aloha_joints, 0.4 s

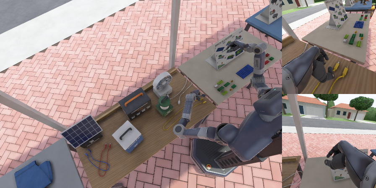R joints 49 66 -20 92 47 -90 34, 580 -366 369, 43 40 -80, 87 -43 25, 0, tips 15 35 125, 16 58 125, 6 43 74, -10 40 66, -22 39 60. L joints 35 60 -89 87 81 -47 12, 469 -30 48, -31 -36 -88, -76 65 0, 14, tips 17 -26 106, 17 -68 107, 6 -43 75, -10 -40 66, -22 -39 60. Torso joints 552. Base. Camera 92 682 1426, 47 -17 -87, -53 -84 -13
[0.615, 1.041, -1.561, 1.511, 1.407, -0.824, 0.211, 0.15, 0.017, -0.026, 0.106, 0.017, -0.068, 0.107, 0.006, -0.043, 0.075, -0.010, -0.040, 0.066, -0.022, -0.039, 0.060, 0.852, 1.148, -0.353, 1.607, 0.821, -1.572, 0.594, 0.01, 0.015, 0.035, 0.125, 0.016, 0.058, 0.125, 0.006, 0.043, 0.074, -0.010, 0.040, 0.066, -0.022, 0.039, 0.060, 0.552, 0.000, 0.000, 0.000]

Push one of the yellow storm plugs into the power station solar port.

[0.603, 0.995, -1.599, 1.521, 1.319, -0.778, 0.277, 0.16, 0.018, -0.026, 0.106, 0.017, -0.067, 0.107, 0.006, -0.044, 0.075, -0.010, -0.040, 0.066, -0.021, -0.039, 0.060, 0.852, 1.148, -0.353, 1.606, 0.821, -1.572, 0.594, 0.01, 0.015, 0.035, 0.125, 0.016, 0.058, 0.125, 0.006, 0.043, 0.074, -0.010, 0.040, 0.066, -0.021, 0.039, 0.060, 0.552, 0.000, 0.000, 0.000]
